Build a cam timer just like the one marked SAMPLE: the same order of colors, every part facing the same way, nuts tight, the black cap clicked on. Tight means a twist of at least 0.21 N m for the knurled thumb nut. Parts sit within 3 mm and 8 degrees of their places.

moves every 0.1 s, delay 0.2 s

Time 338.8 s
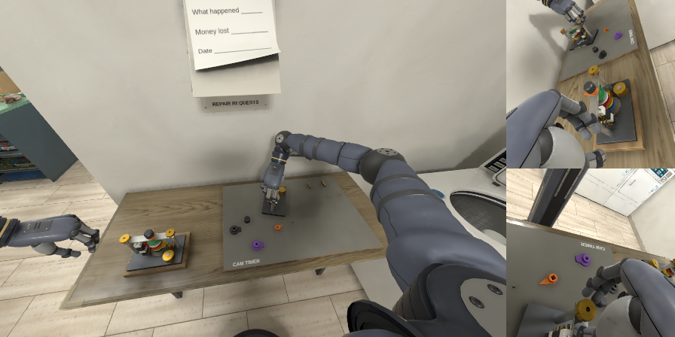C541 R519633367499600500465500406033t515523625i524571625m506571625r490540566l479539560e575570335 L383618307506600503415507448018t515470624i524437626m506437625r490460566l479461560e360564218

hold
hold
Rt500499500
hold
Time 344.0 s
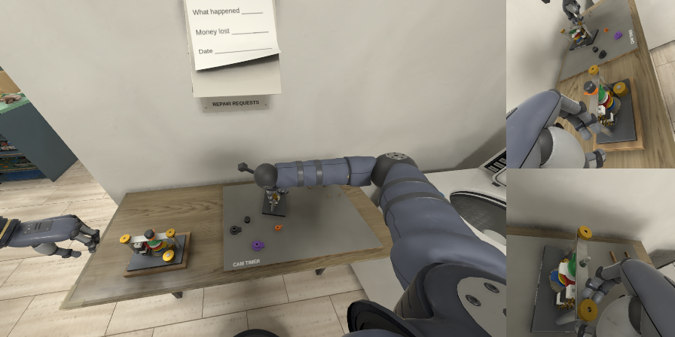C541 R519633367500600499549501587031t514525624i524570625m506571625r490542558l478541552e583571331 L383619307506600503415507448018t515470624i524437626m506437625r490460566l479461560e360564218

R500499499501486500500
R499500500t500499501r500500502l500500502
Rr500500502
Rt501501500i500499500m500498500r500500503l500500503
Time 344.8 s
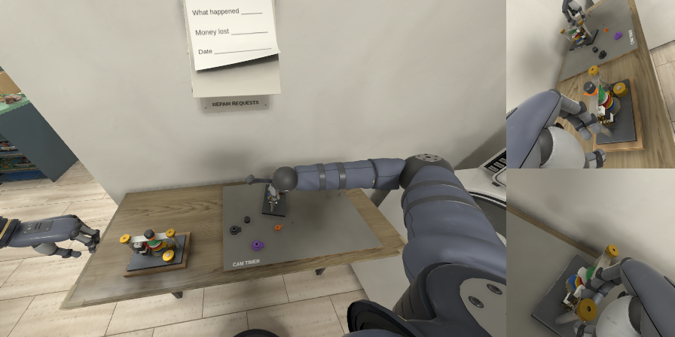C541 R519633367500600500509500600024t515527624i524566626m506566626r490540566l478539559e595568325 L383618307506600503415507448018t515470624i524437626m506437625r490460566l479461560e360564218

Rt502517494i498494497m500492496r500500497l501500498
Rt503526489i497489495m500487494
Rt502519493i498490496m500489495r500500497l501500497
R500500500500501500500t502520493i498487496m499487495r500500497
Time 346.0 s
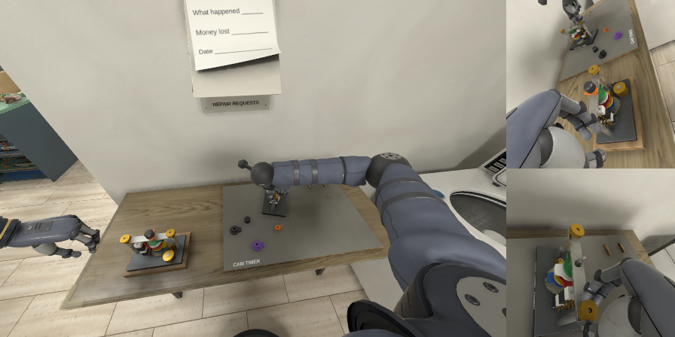C541 R519634367499600500572501569018t508531623i525562625m506565625r490541558l479541553e581572332 L383619307506600503415507448018t515470624i524437626m506437625r490460566l479461560e360564218

Rt516530488m499482492r500501499l500501499
R501500498
Rt514526491i497489496m499484493r500501500
Rt506511498i498495499m500493498
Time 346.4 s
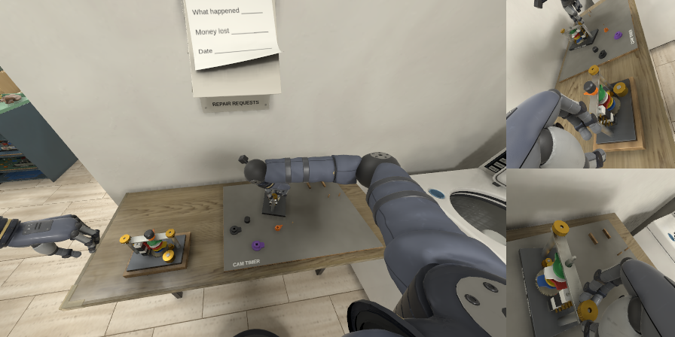C541 R519633367499600501582500557017t507531623i525561625m506565625r490542556l478542551e576572334 L383619307506600503415507448018t515470624i524437626m506437625r490460566l479461560e360564218

Rt500499500i500501500m500501500r500499500
Rt500498500i500502500m500502500r500499500
Rt501497500i500503500m500502500
Rt501496500i500503500m500503500
Rt503493501i499506500m500505500r500500503l500499501
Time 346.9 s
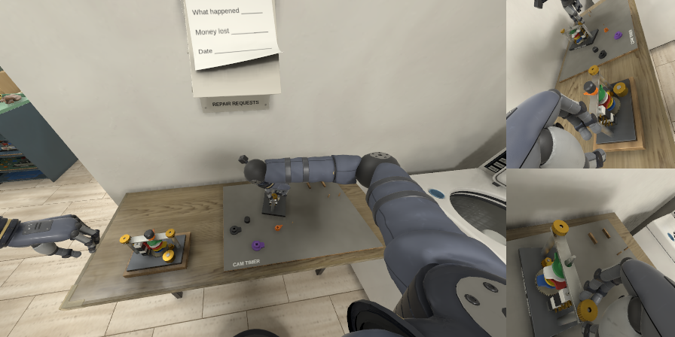C541 R519633367499600501582500557022t507529623i526565625m507568626r490542556l478542551e575572334 L383619307506600503415507448018t515470624i524437626m506437625r490460566l479461560e360564218

Rt505494501i499507500m500503500r500499503l501497503
Rt506497501i499505500r500499507l501498504
Ri499502500l500499503
Rt503500500i499500500l500500505
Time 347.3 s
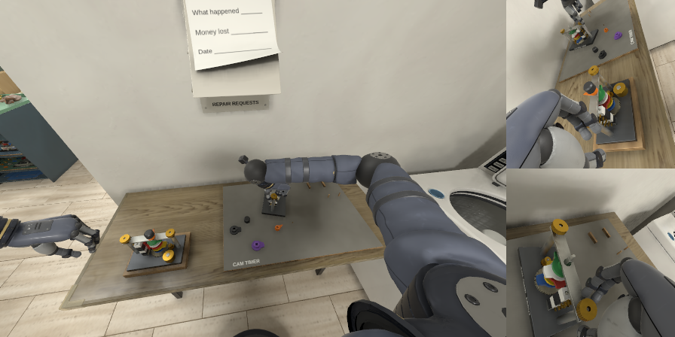C541 R519633367499600500582501557035t511522624i525571625m507572626r490541559l479540553e576572334 L383618307506600503415507448018t515470624i524437626m506437625r490460566l479461560e360564218

R500496500r500500502e498492502
R500491500r500500502e500488502
R500485500l500500501e501484502
R500481500e499479503
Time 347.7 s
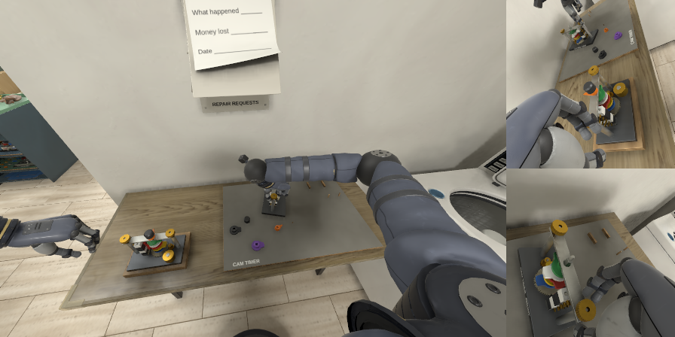C541 R519632367499600501582501557035t515522624i524572625m507572626r490540564l478539558e575571334 L383618307506600503415507448018t515470624i524437626m506437625r490460566l479461560e360564218

R500485500
R500494500
hold
hold
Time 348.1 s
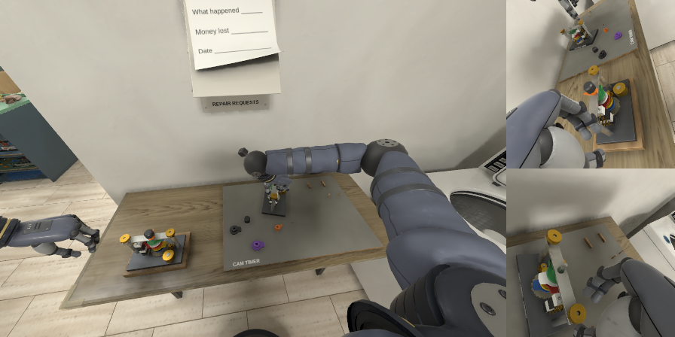C541 R519626367499600501582501557035t515522624i523572625m507572626r490540565l478539559e576564336 L383618307506600503415507448018t515470624i524437626m506437625r490460566l479461560e360564218

R504497520500491499500
R507493540500482499500
R509491547500479500500
R509492547500478500500e511491496
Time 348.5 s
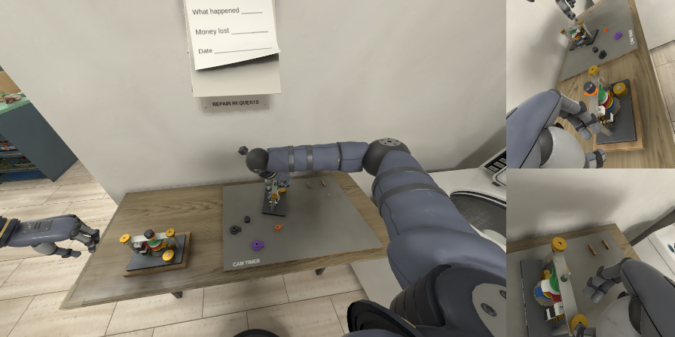C541 R520625373500600500576500564035t515522624i523572625m507572626r490540565l478539559e577563335 L383618307506600503415507448018t515470624i524437626m506437625r490460566l479461560e360564218

R509493547500478500500e508492497
R508495545501479500500e506495498
R506507532501485500500
R503517517501492500500
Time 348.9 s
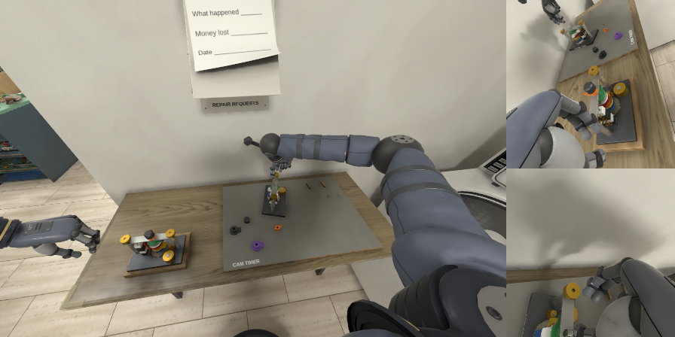C541 R524622394500600499552501586035t515522624i523572625m507572626r490540565l478539559e580560334 L383619307506600503415507448018t515470624i524437626m506437625r490460566l479461560e360564218

R501513507501496501500
hold
R500500500
hold
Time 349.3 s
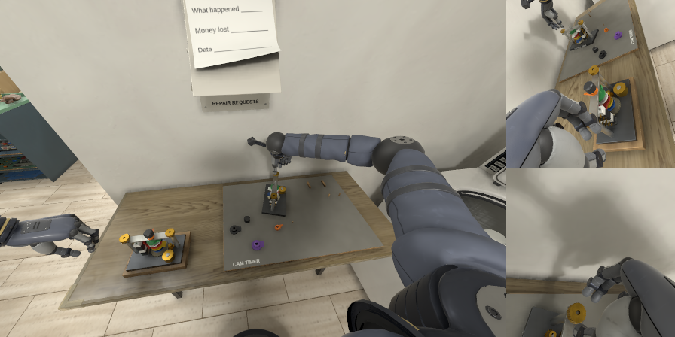C541 R525626401500600499541501591035t515522624i523572625m507572626r490540565l478539559e581561333 L383618307506600503415507448018t515470624i524437626m506437625r490460566l479461560e360563218

R499501500
R499508500
R499516500
R500515499
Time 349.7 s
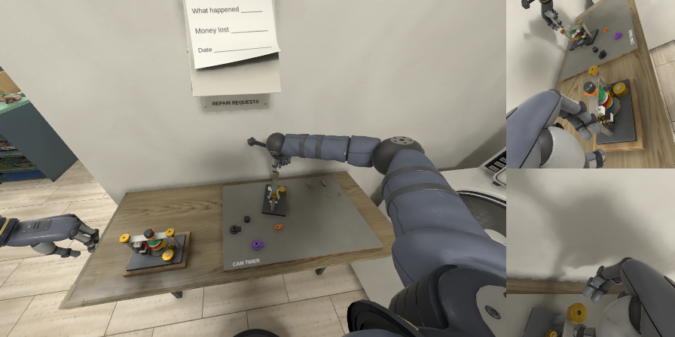C541 R525627401500600500541500591035t515522624i523572625m507572626r490540565l478539559e581561333 L383618307506600503415507448018t515470624i524437626m506437625r490460566l479461560e360563218

R500510499
R500505500
hold
R501500500
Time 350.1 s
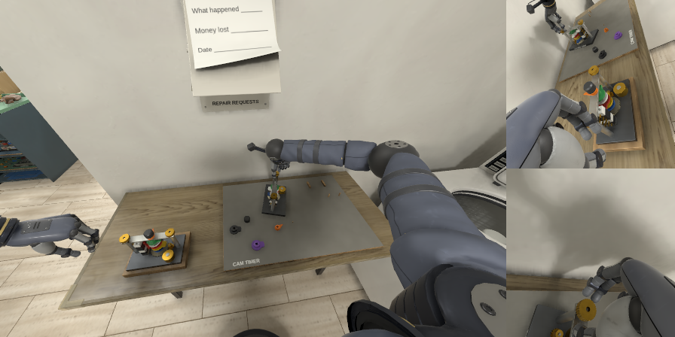C541 R525632400500600500541500591035t515522624i523572625m507572626r490540565l478539559e580564334 L383618307506600503415507448018t515470624i524437626m506437625r490460566l479461560e360563218

hold
hold
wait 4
Rt500508500i500492500m500490499
Rt500512500i500489500m500487499
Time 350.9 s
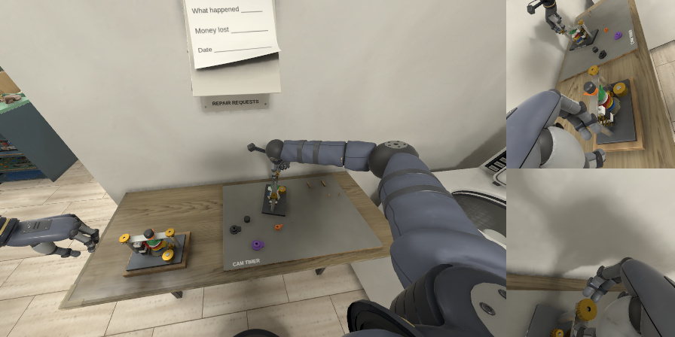C541 R525632401500600500541500591035t515522624i523572625m507572626r490540565l478539559e580564334 L383618307506600503415507448018t515470624i524437626m506437625r490460566l479461560e360563218

Rt500511500i500488500m499488500
Rt500501499i500500499m499498498
Rt502513495i499496498m499494496r500500499l501500499
Rt503525490i498490496m499489494r500500497l501500497
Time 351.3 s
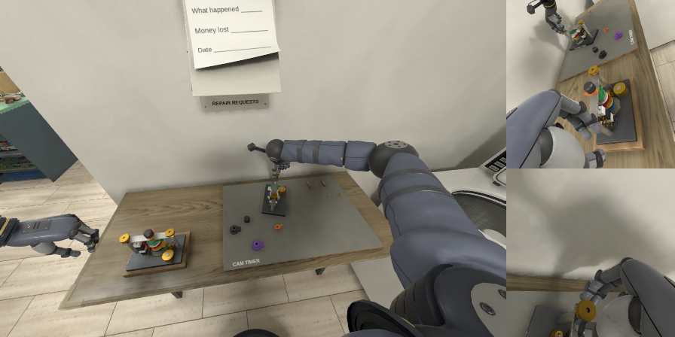C541 R525632401500600500541500591021t515528625i524564626m506564627r490540565l478539559e580564333 L383618307506600503415507448018t515470624i524437626m506437625r490460566l479461560e360563218

R500499499t503529488i498486495m499485493
Rt503527489m500485493r500500497l501500497
R500499500500509500500t503528489i497484495m500483493r500500497
R500499500500523500500l500500498e480501507
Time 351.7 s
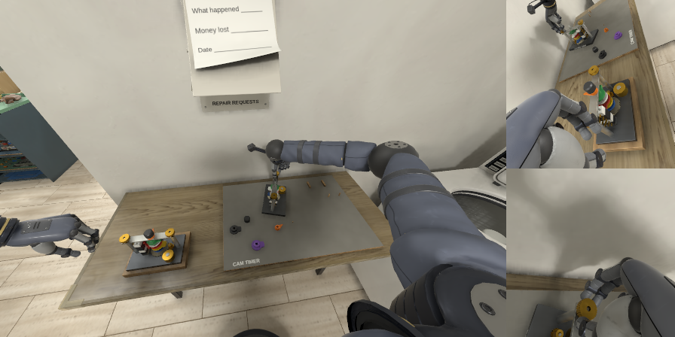C541 R525633400500600500541500591019t515531623i524565625m505565625r490540563l479539556e580564333 L383618307506600503415507448018t515470624i524437626m506437625r490460566l479461560e360563218

R499499501500532500500t504526490i498486496m500485494r500500497l500500498
R499499501500535499500t507529488i498485495m500483493l500500498
R500499500500535499500i498487495m499482492r500501497l500501498
R501499500500535500500t513529489e467504506
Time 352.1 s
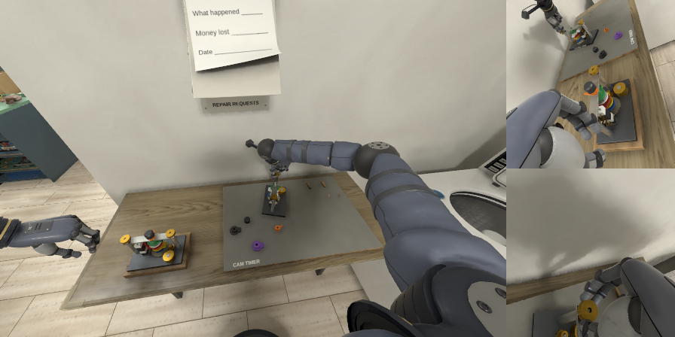C541 R525634401500600500571500571018t509531623i524562625m507566626r491540559l479539554e573566336 L383619307506600503415507448018t515470624i524437626m506437625r490460566l479461560e360564218

R501499499500527500500t515529488l500501499
R500499498500513500500r499501499l500501499
Rt516530488
hold
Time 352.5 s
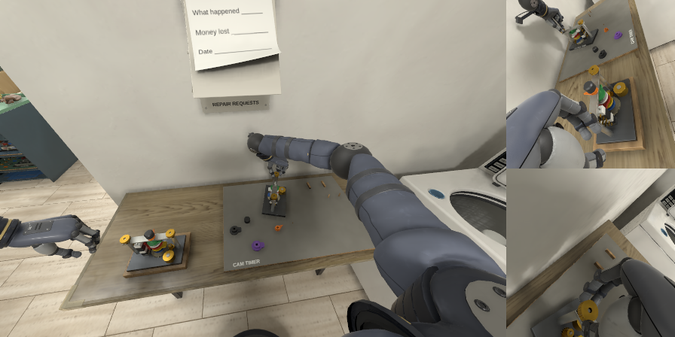C541 R525634401500600500594500534017t507531623i525562624m506566626r491541557l479541552e560568339 L383619307506600503415507448018t515470624i524437626m506437625r490460566l479461560e360564218

Rt515529488i496485495m499485493r500502499
Rt507516496i497492498m500492497r500501500
Rt499500500i500499500m501500500r500499500
R499499501500500500500t500499500i501501500m501502500
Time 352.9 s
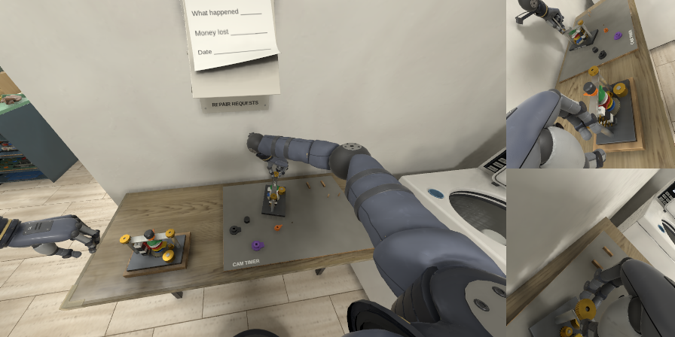C541 R525634401500600500594500533017t510531623i525564625m505563625r490543556l478541551e559569339 L383619307506600503415507448018t515470624i524437626m506437625r490460566l479461560e360564218

R499499501t500498500i501502500m500503500
Rt501497500i500504500m500503500
Rt503492500i499507500m500506500r500499502l500499501
Rt504493500i499505500m500506499r500499504l501497503
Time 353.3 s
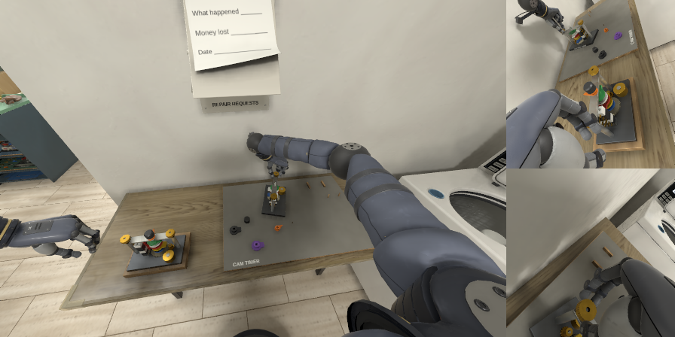C541 R525633401500600500594500533023t508528624i526566625m506567626r490541556l478541551e559568339 L383619307506600503415507448018t515470624i524437626m506437625r490460566l479461560e360564218

Rt504496501i499503500m500503500l500499505
Rt503499501r500500506l500499504
Rt502500500i499500500
R500498500t502500500r500500504l501500502
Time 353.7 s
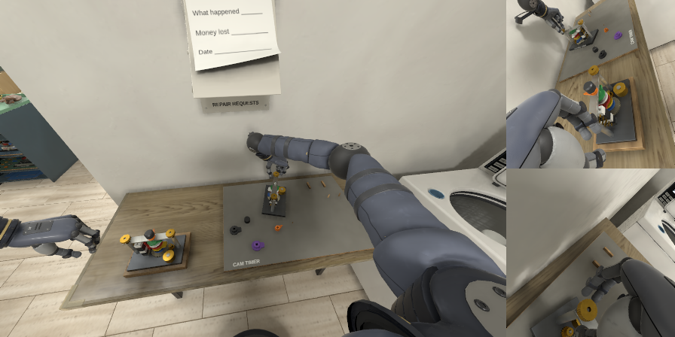C541 R525633401500600500594500533036t513521624i525572625m506572625r490540560l478539555e559568339 L383619307506600503415507448018t515470624i524437626m506437625r490460566l479461560e360564218

R500493500
R500487500r500500502l501500502
R501481500r500500501l500500502
R501483500
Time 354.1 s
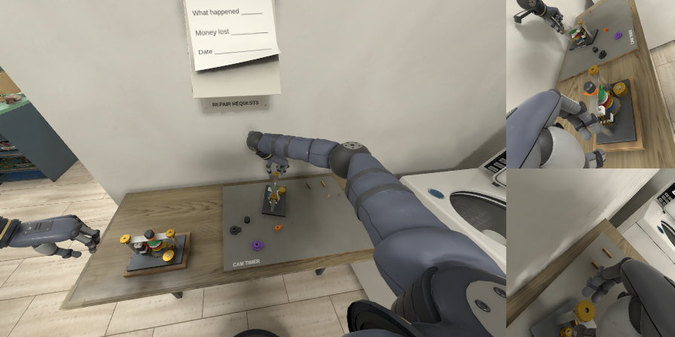C541 R525631401500600500594500533036t515521624i524572625m506572626r490540565l479539558e559568339 L383619307506600503415507448018t515470624i524437626m506437625r490460566l479461560e360564218

R500492500
R500498500
hold
hold
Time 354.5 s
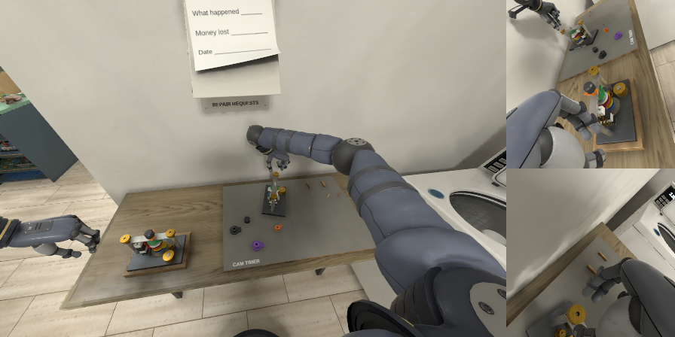C541 R525626401500600500594500533036t515521624i524572625m506572626r490540566l479539559e560565339 L383619307506600503415507448018t515470624i524437626m506437625r490460566l479461560e360564218

Rt500499500i500502500m500499499
Rt500492501i498510502m499490494
Rt500481502i496519502m499476477
Rt500474500i493527499m500476463
Rt500476497i494523496m500486464
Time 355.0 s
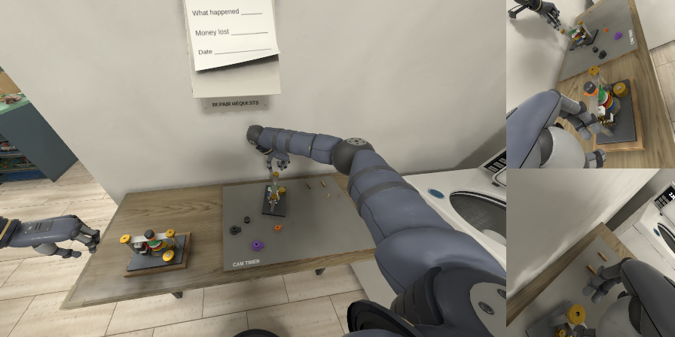C541 R525626401500600500594500533038t515519625i523576626m506569623r490540566l479539559e560565339 L383619307506600503415507448018t515470624i524437626m506437625r490460566l479461560e360564218

Rm501495475
Ri498504498m501497490
Rm500499494
hold
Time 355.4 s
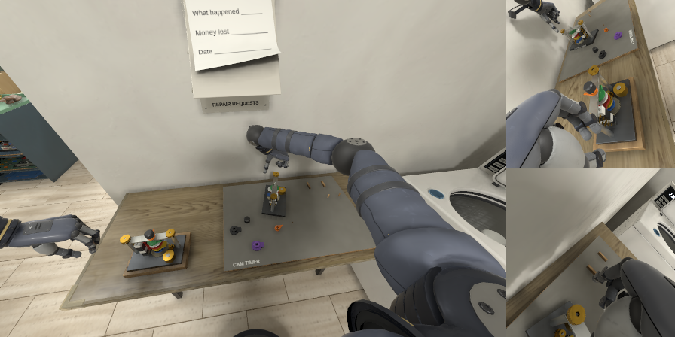C541 R525626401500600500594500533068t515491624i516602625m506544580r490540566l479539559e560565339 L383619307506600503415507448018t515470624i524437626m506437625r490460566l479461560e360564218

R500499499t500508501i499497500m500501498
R500491494500496500500t500517501i499489500
R500483488500491500500t500516501i500491500
R500486478500483500500t500514500i500493499e529489495
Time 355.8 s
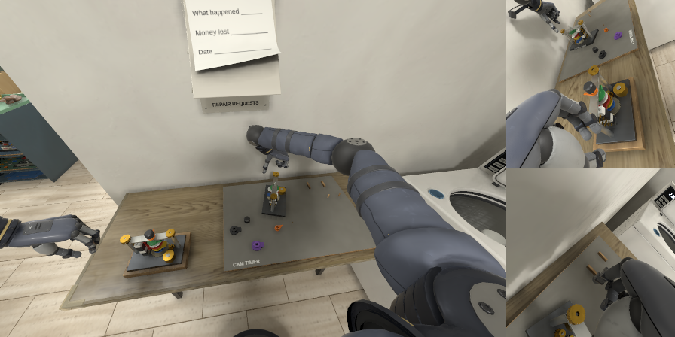C541 R525626401500600500594500533066t515491623i515600626m506543574r490540566l479539559e560565339 L383619307506600503415507448018t515470624i524437626m506437625r490460566l479461560e360564218

R500494468500476500500t500514500i500491499e538490491
R500499463500472500500t500513500i500489500
R499500463499472500500t500511500i500489500
R499501463499472500500t500508500i500488500
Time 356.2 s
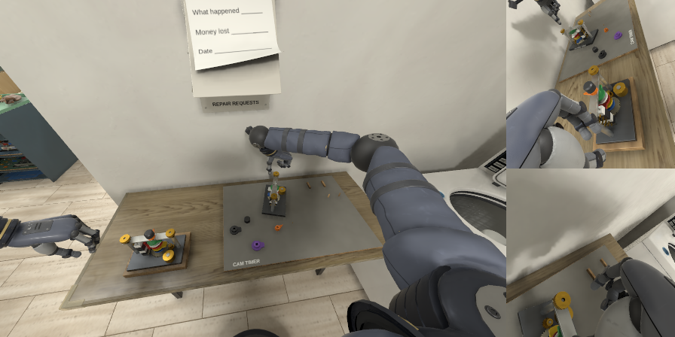C541 R525620392500600501583499556039t515511624i515587625m506544574r490540566l479539559e572561337 L383619307506600503415507448018t515470624i524437626m506437625r490460566l479461560e360564218

R499501464499472500500t501500500i501496500
R499504463499471500500t501511498i501487498m500500498r500500498l500500498
R499507463499471501500t500502500i500496500m500500501r499500500l501500500e528497483
R499512463499472501500t501508498i501490498m500500499r500500499l501500500
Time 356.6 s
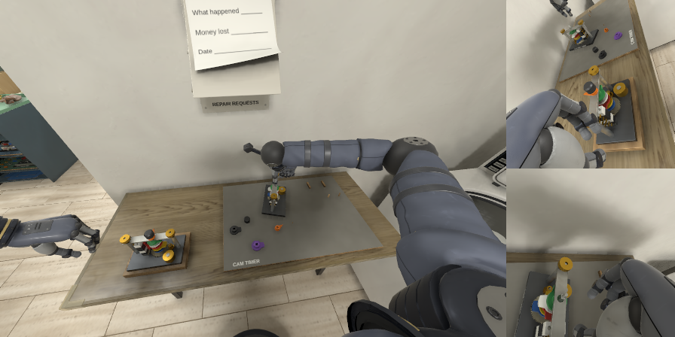C541 R524621375501600501552499586022t515522624i515574626m506543574r490540566l479539559e587560330 L383619307506600503415507448018t515470624i524437626m506437625r490460566l479461560e360564218

R499517464500472501500t499497501i499502501m500500501r500500501l500500501
R499522464500472500500
R499527465499473500500t499496501i499504501
R500536474499480501500
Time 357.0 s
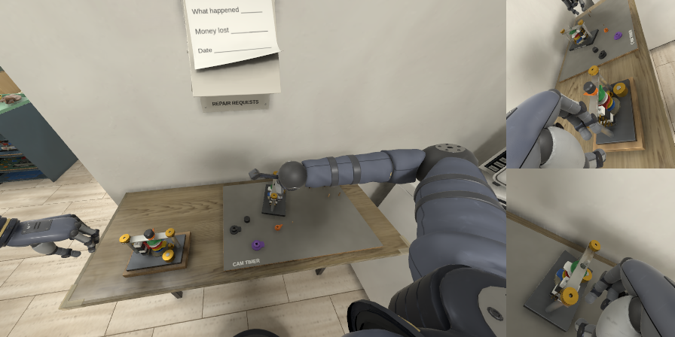C541 R523625359500600501510499600012t516528623i516566625m506543573r490540565l479539559e600560322 L383618307506600503415507448018t515470624i524437626m506437625r490460566l479461560e360563218

R500542485500489501500
R500538493500495500500e496512502
R500529498e494508504
R500516500
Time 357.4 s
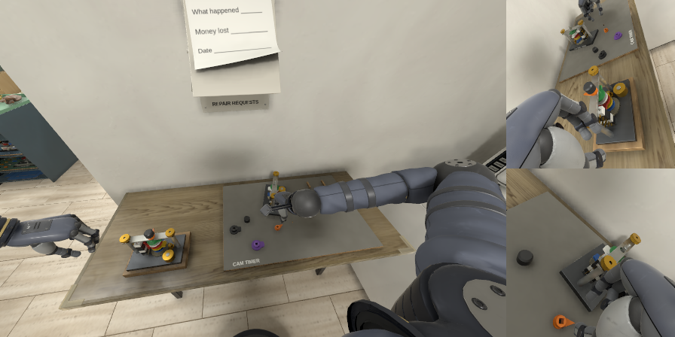C541 R523640348500600500479500598017t515524624i515569626m506543574r490540566l478539559e605566317 L383618307506600503415507448018t515470624i524437626m506437625r490460566l479461560e360563219

hold
hold
hold
R500508501
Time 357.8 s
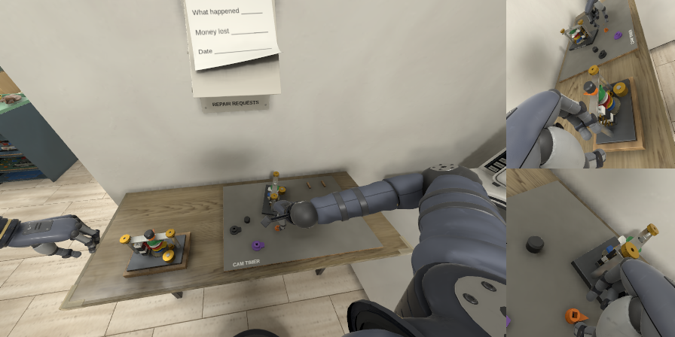C541 R523649347500600500478500597017t515524624i515569626m506543574r490540566l478539559e603569318 L383619307506600503415507448018t515470624i524437626m506437625r490460566l479461560e360564218

R500516501
R500517501
R501514500
R500510500
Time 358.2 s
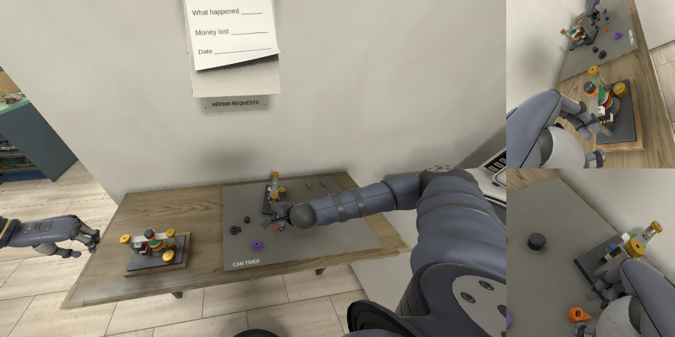C541 R523652347500600500478500597017t515524624i515569626m506543574r490540566l478539559e602571319 L383619307506600503415507448018t515470624i524437626m506437625r490460566l479461560e360564218

R500507500
R500503500
hold
hold
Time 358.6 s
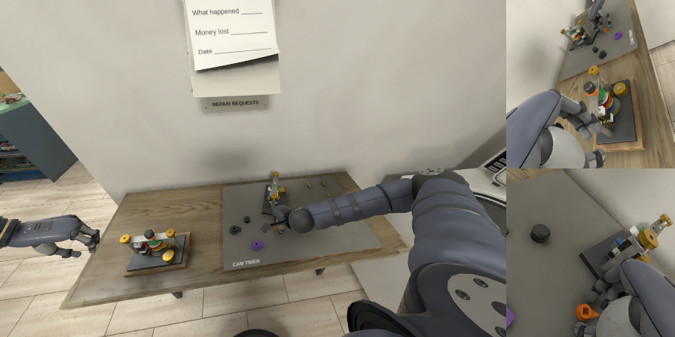C541 R523657347500600500478500597017t515524624i515569626m506543574r490540566l478539559e601573319 L383618307506600503415507448018t515470624i524437626m506437625r490460566l479461560e360564218

Rt500505500i500494500
hold
Ri500494500
Rt500504500i500494500
Ri501494500
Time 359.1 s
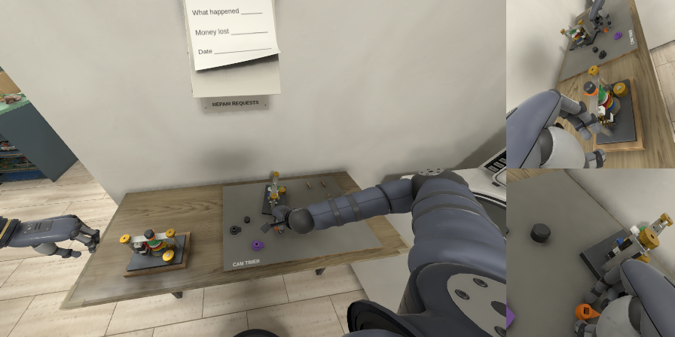C541 R523658347500600500478500597012t515527624i515565626m506543574r490540566l478539559e601573319 L383619307506600503415507448018t515470624i524437626m506437625r490460566l479461560e360564218

Rt500504500i501493499
Rt500501500i500496499
Rt501507498i501492497m500500499r500500499l501500499
Rt501513496i502487495m500500497r500500497l501500497
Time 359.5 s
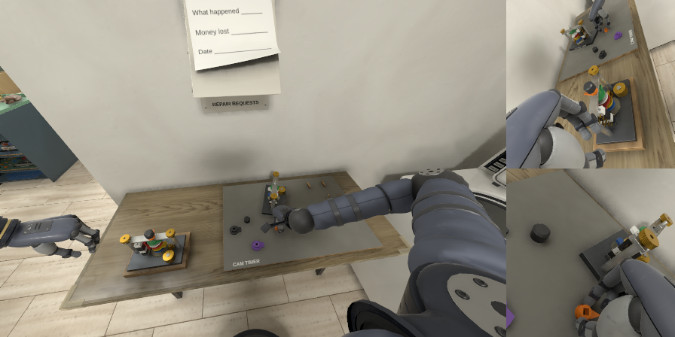C541 R523657347500600500478500597007t515530625i516560626m506543574r490540566l478539559e601573319 L383619307506600503415507448018t515470624i524437626m506437625r490460566l479461560e360564218

Rt501515495i502486495
Rm500500497r500500497l501500497
R500499500m500500497r500500497
R500496500i502486495m500500497r500500497l501501498
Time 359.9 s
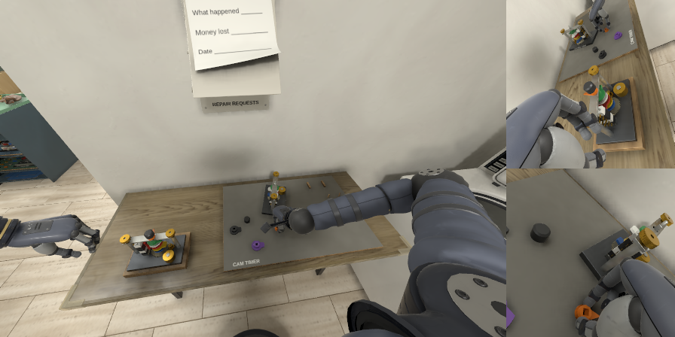C541 R523658347500600500478500597005t515531624i516559625m506544572r490540564l479539557e601573319 L383619307506600503415507448018t515470624i524437626m506437625r490460566l479461560e360564218

R500492500m500500497r500500497l500500498
R500485500
R500477500500499500500m500500497r500501497l500500498
R500471504500492500500e510482494
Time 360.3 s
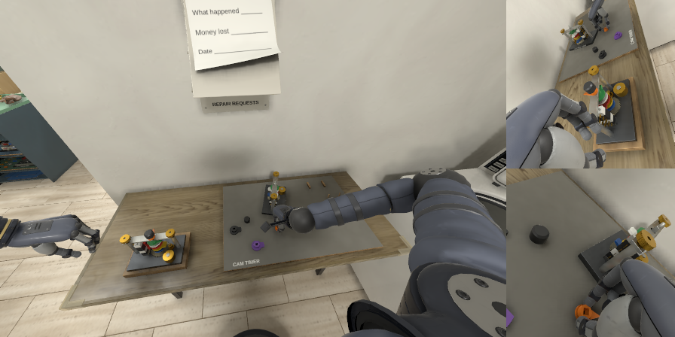C541 R523656347500600500478500598005t515531624i516559625m506544568r490540560l479540554e602572319 L383619307506600503415507448018t515470624i524437626m506437625r490460566l479461560e360564218

R500466511499482500500m500500497l500501499e516476489
R500463514499475500500e518476485
R500463516500471500500m500501498r499501499l500501499
R500465517500470500500
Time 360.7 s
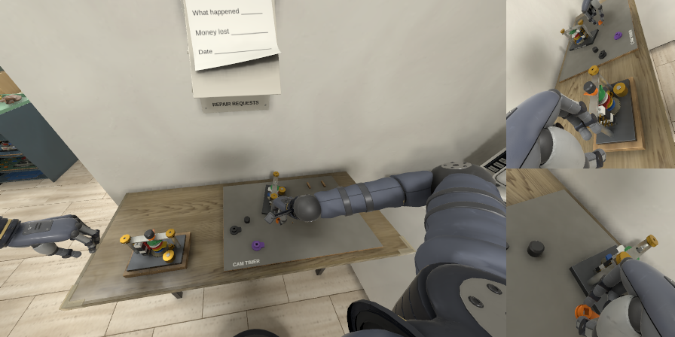C541 R523643349500600500465500594005t515532624i516559625m506544565r490541557l479540552e607565316 L383619307506600503415507448018t515470624i524437626m506437625r490460566l479461560e360564218

R500468517500471501500
R500473517500471501500t502513496m500500499r500502499l500501499
R500480517500471500500
R500485516500471500500
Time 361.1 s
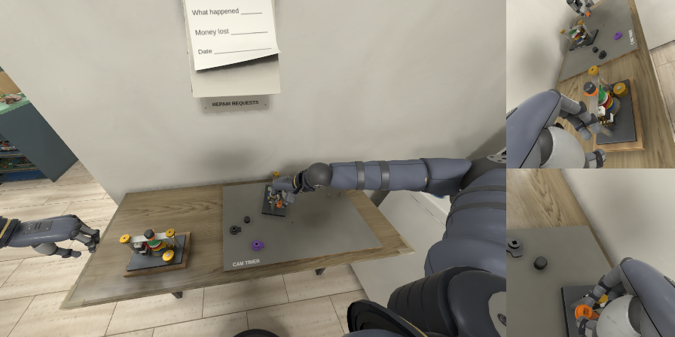C541 R523628356500600499428501569005t515532624i516559625m507545563r490541557l478541551e612557310 L383618307506600503415507448018t515470624i524437626m506437625r490460566l479461560e360564218

R500488516500470500500
R500491517500469500500
R499494517500469500500
R499496516500469501500e477502521
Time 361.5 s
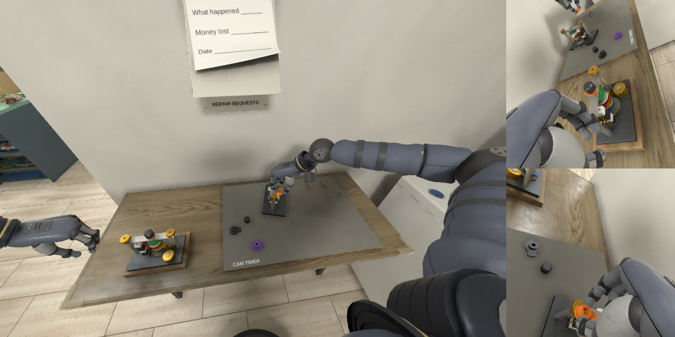C541 R523620364501600500405501531005t516531624i516559625m507545563r490543556l478542550e609555314 L383618307506600503415507448018t515470624i524437626m506437625r490460566l479461560e360564218

R499498516500470501500e474501522
R499499517500470500500
R500500516500469499500
R500500516500469500500
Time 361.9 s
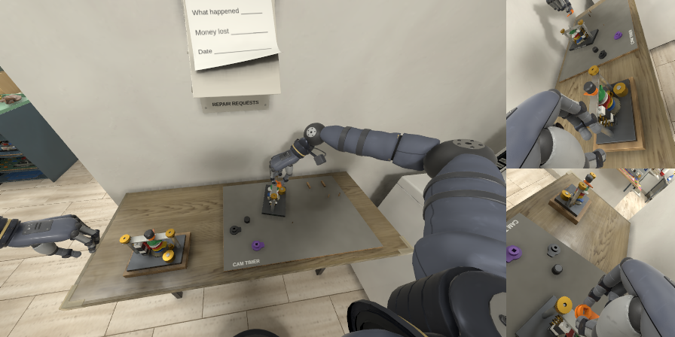C541 R523618372500600500401500485005t516531624i516559625m507545563r490543556l478542550e599556322 L383618307506600503415507448018t515470624i524437626m506437625r490460566l479461560e360564218

R500500517500470500500
R500501517500470499500
R500504517501470499500e450502519
R499509515501473499500
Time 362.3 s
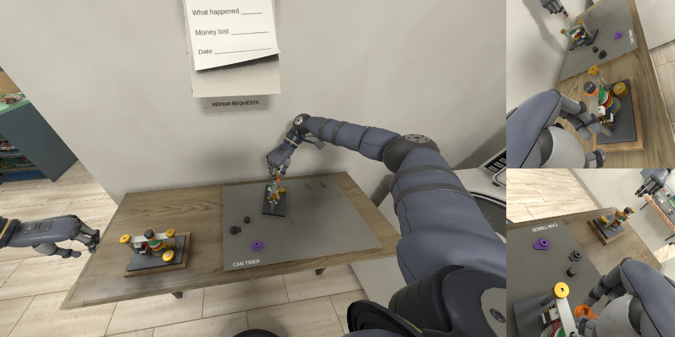C541 R523618379499600499419499442005t516531624i516559625m507545563r490543556l478542550e583559332 L383619307506600503415507448018t515470624i524437626m506437625r490460566l479461560e360564218

R500517510500482499500
R501521506500490499500
R501512503
Rt500514496
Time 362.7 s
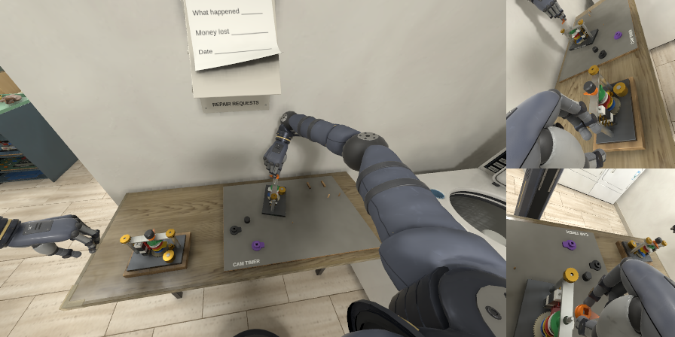C541 R523623385500600499446499416005t516531624i516559625m507545563r490543556l478542550e564562339 L383619307506600503415507448018t515470624i524437626m506437625r490460566l479461560e360564218

R501500500
hold
R500500500500498500500
R499501499498494501500
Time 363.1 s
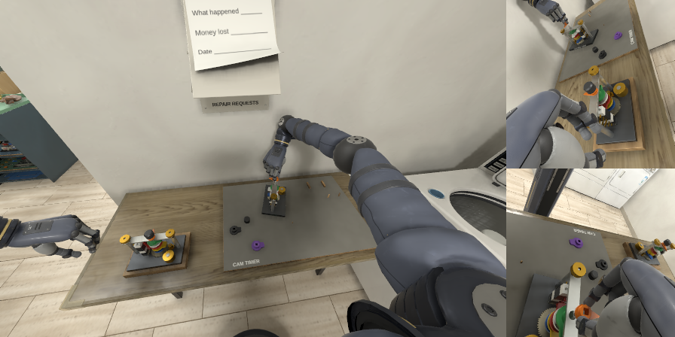C541 R523626386500600499449500414005t515531624i516559625m507545563r490543556l478542550e560564339 L383619307506600503415507448018t515470624i524437626m506437625r490460566l479461560e360564218

R499503498497493501500
R499505499
R500507500
R500507500
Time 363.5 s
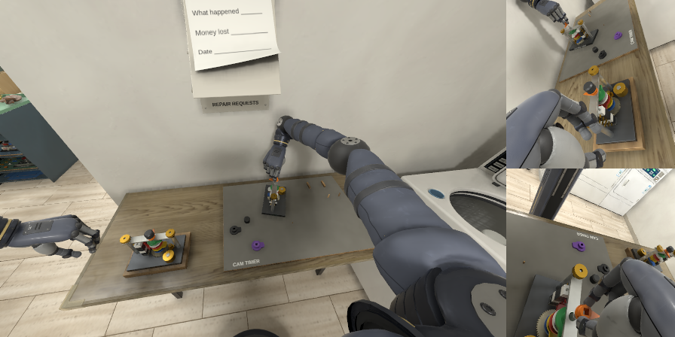C541 R522626385499600497455497411005t515532624i516559625m507545563r490543556l478542550e556565340 L383619307506600503415507448018t515470624i524437626m506437625r490460566l479461560e360564218

R500506500
R500506500
R500506500
R500506500
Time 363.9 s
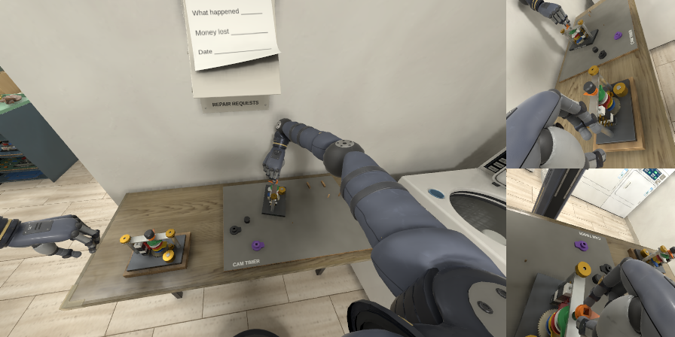C541 R522629385499600497456497410005t515532624i516559625m507545563r490543556l478542550e555567340 L383619307506600503415507448018t515470624i524437626m506437625r490460566l479461560e360564218

R500507500
R500507500
R500505500
hold
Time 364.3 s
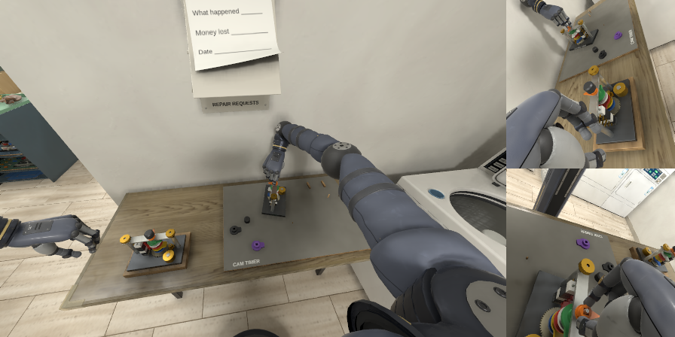C541 R522632385499600497456497410005t515532624i516559625m507545563r490543556l478542550e554569339 L383619307506600503415507448018t515470624i524437626m506437625r490460566l479461560e360564218

hold
Rt501512497i502488496
Rt501505499i501495499
Rt500499500i500501500
Rt500498500i500502500
Rt500497500i500503500
Rt500497500i499503500
